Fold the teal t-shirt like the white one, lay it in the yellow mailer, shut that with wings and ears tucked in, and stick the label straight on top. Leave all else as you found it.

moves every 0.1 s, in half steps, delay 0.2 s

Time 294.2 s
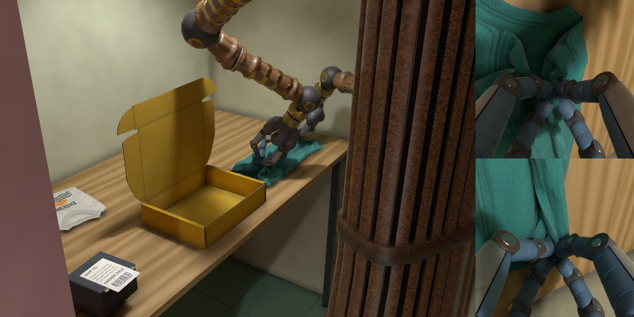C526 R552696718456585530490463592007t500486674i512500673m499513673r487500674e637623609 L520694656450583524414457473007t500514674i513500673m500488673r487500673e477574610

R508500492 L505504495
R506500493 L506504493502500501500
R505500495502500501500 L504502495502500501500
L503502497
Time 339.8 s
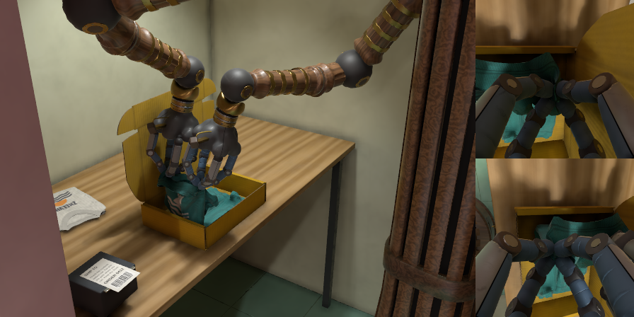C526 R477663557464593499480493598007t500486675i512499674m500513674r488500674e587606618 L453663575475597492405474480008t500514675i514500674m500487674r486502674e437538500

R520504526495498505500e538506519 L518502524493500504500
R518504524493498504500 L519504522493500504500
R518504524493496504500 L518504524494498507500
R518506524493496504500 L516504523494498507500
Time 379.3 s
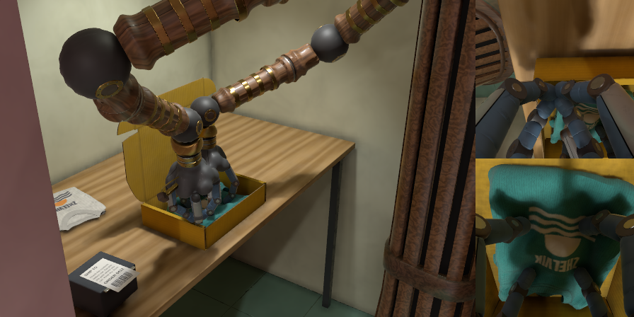C526 R478696589500600500481500598090t500445679i555500679m500555679r445500679e568588627 L473682545505598517402508482007t500514676i509500675m498487675r489501675e447553451

R504498501 Lt500498500i498501499m500503499r503500499
Lt500488493i483500489m501517489r517500489
L502500501t500479487i471500479m501529480r529500479
R502500499 L504502501t500481487i472500479m500527480r527499480
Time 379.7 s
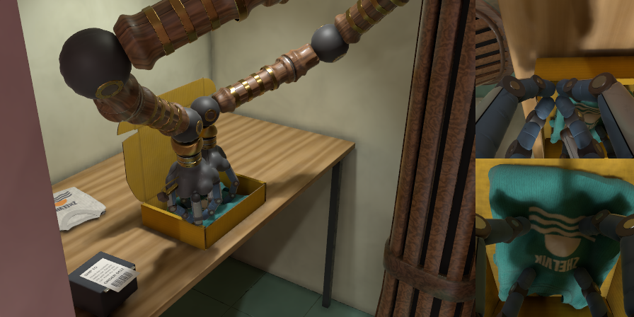C526 R478696589500600500481500598090t500445679i555500679m500555679r445500679e568588627 L473682545505598517402508482007t500514676i510501675m499488675r489501675e447553451

R502502501 Lt500488492i482500487m500518488r518500488
L502502501t500494496i490500494m501510494r509500494
Rr499500500 L502502501t500501500i499499500m501501500r501500500
R502500499 L504502501t500505502i506500503m501494503r494501503
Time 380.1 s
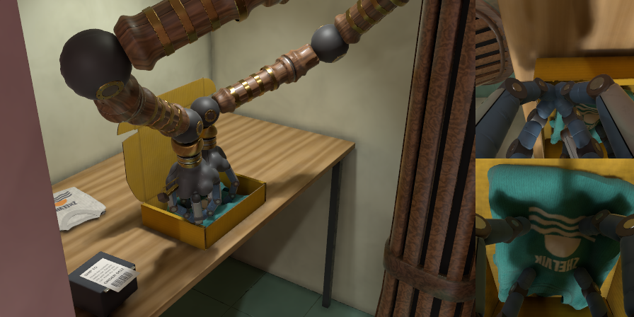C526 R478696589500600500481500598090t500445679i555500679m500555679r445500679e568588627 L474683545505598517402508482003t500512675i508500673m499489673r491501673e448553451

R504502499 L504502501
L502504501
L502504501t500496498i494500497m501505497r505500497
R502502501 Lt500487493i481500488m500520488r520499488
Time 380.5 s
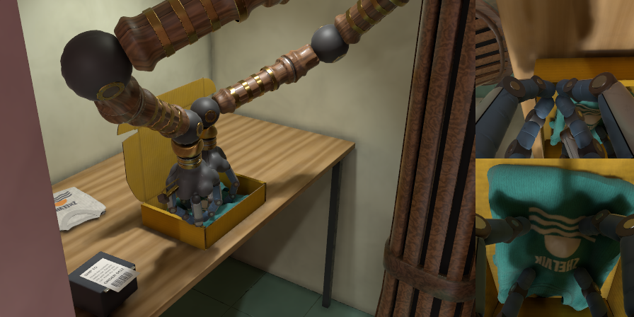C526 R478696589500600500481500598090t500445679i555500679m500555679r445500679e568589627 L473683545505598517402508482012t500516676i512500676m500484676r486502676e448554451

Lt500479487i470500478m500531478r531499478
L506502500i473500480m501527481r527500481
R502500499r500499501 L506502500m501526481r525500481
R501500496
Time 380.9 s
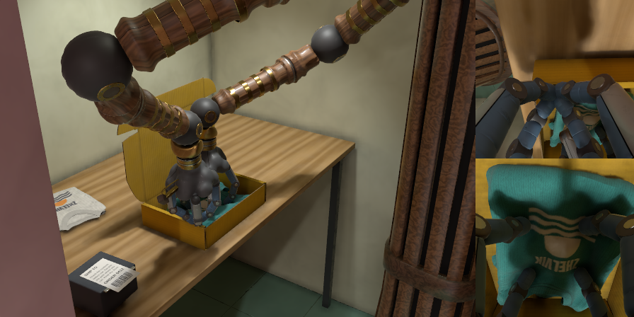C526 R478697589500600500481500598090t500445679i555500679m500555679r445500679e568589626 L473684545505598517402508482003t500512674i508500673m499489673r491501673e448554451

R500502494 Lr525499481
R498502493 L504502499501500498500
R498500493 Lt500482488m501527481r526499481
R496500493r500499500 Lt500488493i482499488m500519488r518499488
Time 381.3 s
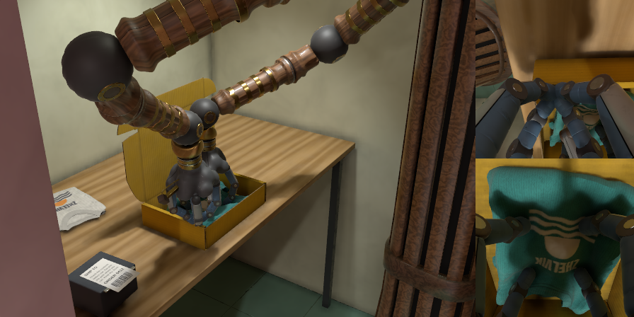C526 R477697588500600500481500598090t500445679i555500679m500555679r445500679e568589626 L473684545505598517402508482003t500512674i508500674m499489674r491501673e448554451

R496502491t500501500 L504504499t500494497i490499494m500511494r510499494
R496500491 Lt500500501i498500499m500502499r502498499
R496500491r501499499 L504502499t500505503i505500503m499495502r495498503
R496502491 Lt500496497i492500494m499509494r508498495
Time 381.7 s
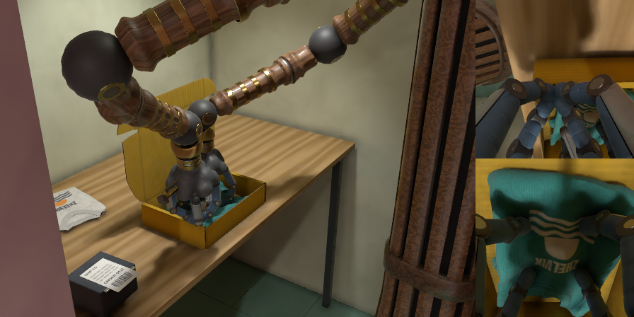C526 R476697586500600500481500598090t500446679i555500679m500555679r444500679e566588624 L473684545505598517402508482005t500512675i509500675m499488675r490500674e448554451

R498502493 Lt500487490i479500483m499523483r522499484
R500500494r501499500 Lt500482488i473501479m500529479r528500479
R500500494t500499499
R501500496m500500499
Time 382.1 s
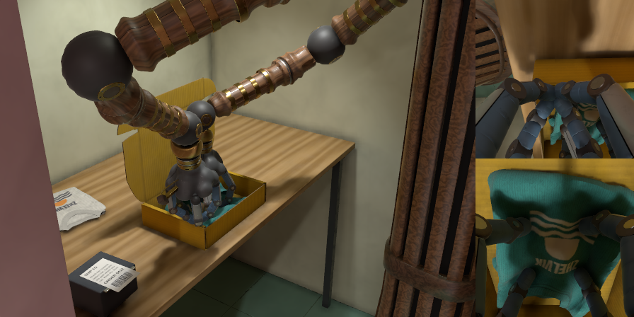C526 R475697585500600500481500598089t500446679i555500679m500555679r445500678e565588623 L473684545505598517402508482004t500511674i508499673m499488674r491500674e448554451

Lm500527481
Rt500499500
Ri499499500m500499500r502500500 Lm501527481
Rt500503500i493500499m500493499r507500499 Li475500482r525500481
R502496499t500507499i488500497m500488498r512500497 Lt500489492i482500487m501520486r519500486
R502490499t500509498i486500497m500486497r514500497 L506498500t500500499i498500497m501505496r503501497
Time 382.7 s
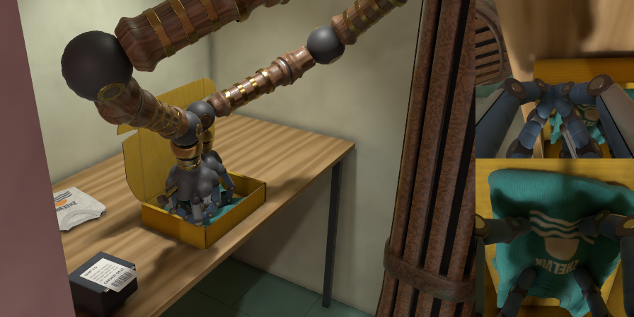C526 R475697585500600500481500598089t500446678i553500679m500554678r446500678e565588622 L473684545505598517402508482003t500511674i508499673m499489674r491500674e448554451

R502482501t500506499i492500499m500492499r508500499 L504496499t500515504i518501505m501486504r484501504
R504474501t500503500i498500500m500498500 L504494501t500512504i516500505m500488504r486501505
R504466501i501500501m500501501r499500501 L504494501t500515504i519500505m500484504r482501505
R502464501t500493502i512500502m500511502r489500502 L502496499t500514503i516500504m500488503r487500503
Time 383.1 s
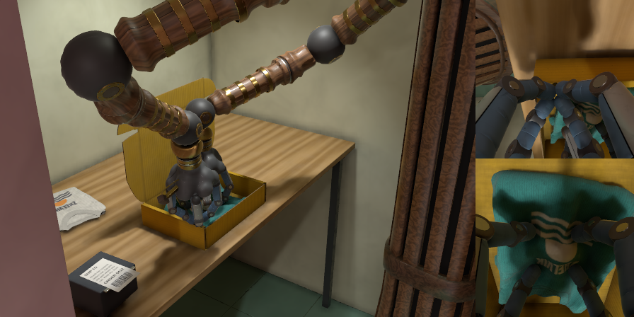C526 R475694584500600500481500598069t500454677i542500676m500542676r457500676e565588624 L474683545505598517402509482021t500521676i517500676m500481677r482501676e448554451

R502474501t500491502i513500502m500512502r488500502 L502498499t500508501i515500503m500492501
Lt500502500i512500503
Li510500503r499499500
Li506500503
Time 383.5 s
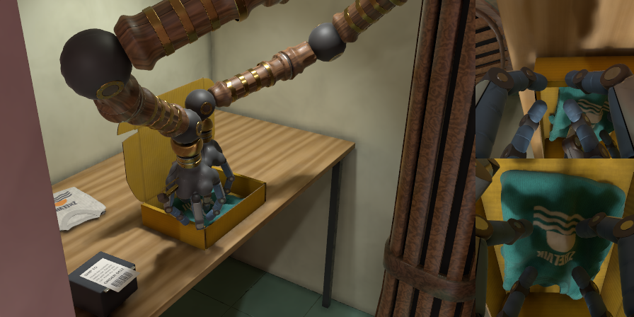C526 R475689584500600500481500598085t500447679i552500678m500552678r448500678e566587626 L474683545506598517402509482043t500533679i528500677m499470679r470501679e447553451

R504490501 L502494499t500499500m500501500
R506476502 L501488498i504501503
R508466502 L501484496t500499500i499500500r501500500
R509462505 L499480496499500502500i496500499
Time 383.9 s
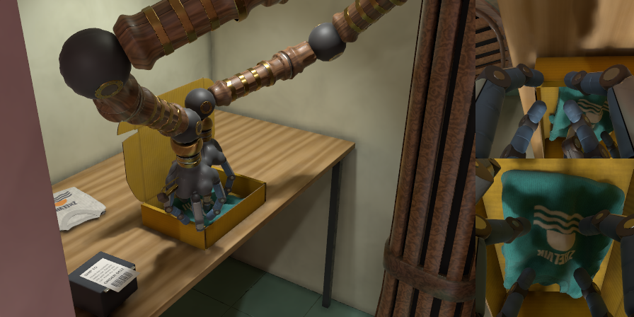C526 R475687585500600500481500598089t500445679i555500678m500554678r445500679e567587627 L473682545506598517402509482042t500531679i535500680m499470679r469500679e447553451

R513460506t500502500i499500500m500499500r502500500 L500478494498500501500i495500498
R514458508502500501500t500507498i491500498m500491498r509500498e506488522 L500476494
R516456511t500504499i496500500m500496500r504500500e506486524 L498476493
R517456513500500500500t500508498i490500498m500490498r510500498e510488524 L496476491499500502500
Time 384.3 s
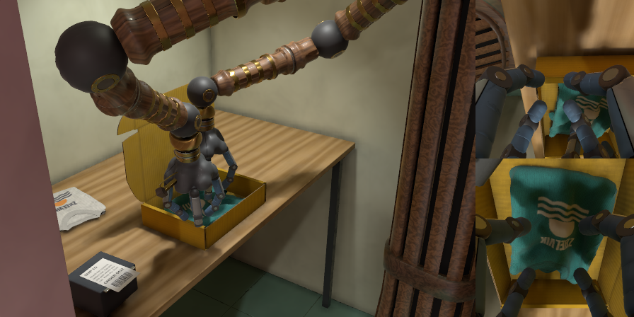C526 R477678586499600501481499598086t500448679i553500678m500553678r448500678e569585632 L473677544505599516402508482040t500530679i531500679m499470679r470500679e446549450

R520458516t500500501i501500501m500501501r499500501e514490525 L496474491498500501500
R523460521500500500500t500502500i496500500m500496500r504500500e518490526 L496474491498500501500
R528460526t500508498i487500497m500487497r513500497e521490529 L496474491
R533460532502500501500t500499501i501500501m500501501r499500501e526490532 L493476488498500501500
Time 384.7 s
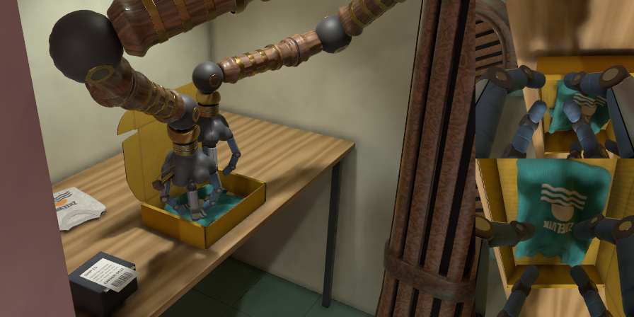C526 R480670589498600501481499598075t500452678i547500678m500547678r453500678e572584636 L471673542504599515402507482040t500530679i530500679m499470679r470500679e446546448

R537460537t500506499i492500498m500493498r508500498e532492534 L491476487
R538462542t500498502i504500502m500504502r496500502e536492535 L491474489
R540466544500502500500t500503501i499500502m500499502r500500502e539490533 L489474489498500501500
R540470542t500503500i496500500m500496500r504500500e539490531 L487474488
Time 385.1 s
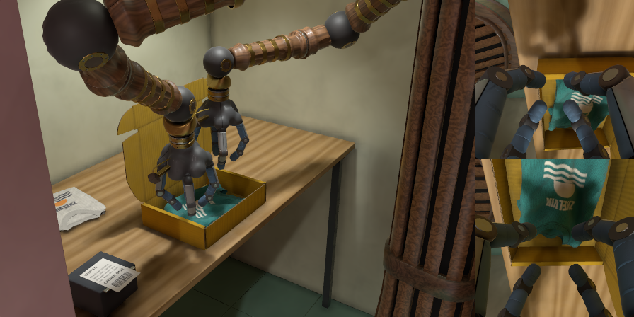C526 R488661597497600502480498598065t500457678i541500677m500541677r459500677e582582646 L469667539503599514402506482040t500530679i530500679m499470679r470500679e445539446

R540476542t500511496i484500494m500484494r516500494e540492530 L486476490
R541482540t500502500i498500500m500498500r502500500e538494527 L486478490498500501500
R541482540502500501500t500504499i495500499m500495499r505500499e539492525 L482476489
R539482540t500496503i506500504m500506504r494500504e539492523 L482478489
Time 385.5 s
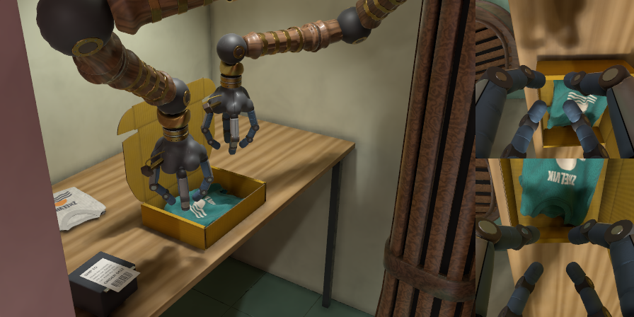C526 R495656605497600501481498598051t500463676i534500675m500534675r466500675e589581651 L466663537503599513402505482040t500530679i530500679m499470679r470500679e444534445

R539486540t500502501i501500502m500501502r499500502e537492523 L482480489499500502500
R537488539t500500501i500500501m500500501r500500501 L482480489
R536488537t500509497i487500495m500487495r513500495 L484482489498500501500
R536490537500500500500t500501500i499500500m500499500r502500500 L484484491
